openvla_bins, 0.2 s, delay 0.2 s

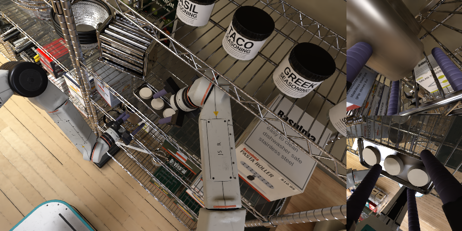R -27 -26 751, -50 15 86, 84 -16 51, 82. L -178 -1 1054, 63 -62 47, 57 78 27, 100. Camera 937, 17 -48 -86

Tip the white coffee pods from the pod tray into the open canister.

128 128 128 128 128 128 147 123 133 121 128 128 128 182
